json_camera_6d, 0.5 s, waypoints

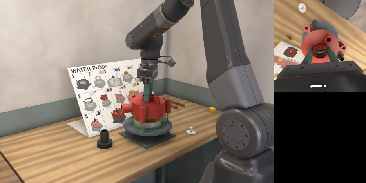R 43 21 1057, -3 96 28, -27 26 -93, 49. Base. Camera 484, 1 -96 -28
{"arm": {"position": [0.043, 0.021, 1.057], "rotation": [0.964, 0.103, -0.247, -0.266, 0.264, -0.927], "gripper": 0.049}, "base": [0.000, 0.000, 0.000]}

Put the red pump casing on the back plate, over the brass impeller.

{"arm": {"position": [0.043, 0.057, 1.068], "rotation": [0.964, 0.103, -0.247, -0.265, 0.263, -0.928], "gripper": 0.039}, "base": [0.000, 0.000, 0.000]}
